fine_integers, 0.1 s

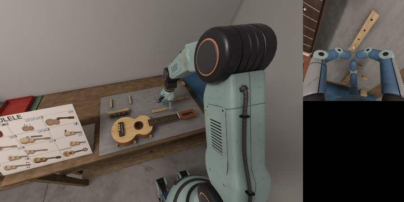R 470 -28 69, 0 0 -100, 100 1 0, 14, tips 0 -15 133, 13 7 133, -13 8 133. Base. Camera 48 190 667, 62 -16 -77, -26 -97 0
46968,-2768,6918,-22114,-22281,-57,1410,0,-1478,13280,1326,721,13301,-1323,764,13261,0,0,0

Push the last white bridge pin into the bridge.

47001,-2677,4918,-22161,-22333,-76,1439,0,-1489,13284,1335,725,13295,-1346,770,13277,-2,5,0
